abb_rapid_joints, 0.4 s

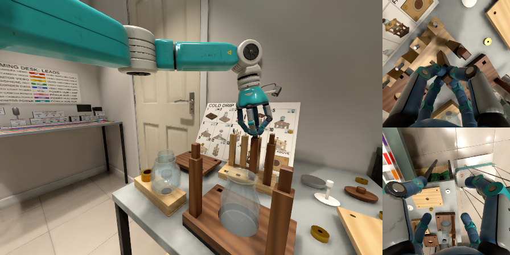R joints 100 94 -58 126 -55 103 116, 312 -320 328, 1 1 -100, -57 82 0, 78, tips 0 -46 123, 45 0 123, 0 46 123, -46 0 123. L joints 94 40 -75 72 -78 80 -41, 568 110 177, 4 -21 -98, -2 -98 21, 5, tips 0 9 122, 9 0 122, 0 -10 122, -10 0 122. Torso joints 349. Base. Head 35 10. Camera 154 54 256, 81 57 -18, 57 -82 0
T_ROB_R: MoveAbsJ [99.7,93.9,-58.5,126.2,-55.3,103.1,115.8], vmax, fine, tool0;
T_ROB_R: g_MoveTo 77.8;
T_ROB_R: Set_thumb [0.0,-45.6,123.0];
T_ROB_R: Set_index [44.8,0.0,122.6];
T_ROB_R: Set_middle [0.0,45.5,123.1];
T_ROB_R: Set_ring [-45.7,0.0,122.8];
T_ROB_L: MoveAbsJ [93.8,40.2,-75.4,72.0,-77.5,80.1,-40.6], vmax, fine, tool0;
T_ROB_L: g_MoveTo 5.4;
T_ROB_L: Set_thumb [0.0,9.0,121.7];
T_ROB_L: Set_index [8.5,0.0,122.2];
T_ROB_L: Set_middle [0.0,-9.8,121.6];
T_ROB_L: Set_ring [-9.8,0.0,122.1];
Set_torso [349.1];
Set_base [0.0,0.0,0.0];
Set_head [35.1,10.1];

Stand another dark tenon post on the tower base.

T_ROB_R: MoveAbsJ [99.6,94.0,-58.5,126.2,-55.4,103.1,115.7], vmax, fine, tool0;
T_ROB_R: g_MoveTo 78.3;
T_ROB_R: Set_thumb [0.0,-46.1,122.9];
T_ROB_R: Set_index [45.0,0.0,122.5];
T_ROB_R: Set_middle [0.0,45.9,123.1];
T_ROB_R: Set_ring [-46.0,0.0,122.8];
T_ROB_L: MoveAbsJ [96.6,46.0,-73.4,86.0,-75.4,82.3,-31.6], vmax, fine, tool0;
T_ROB_L: g_MoveTo 0.0;
T_ROB_L: Set_thumb [0.0,-18.7,97.9];
T_ROB_L: Set_index [-30.4,0.0,81.4];
T_ROB_L: Set_middle [0.0,28.2,83.7];
T_ROB_L: Set_ring [29.0,0.0,82.3];
Set_base [0.1,0.0,0.0];
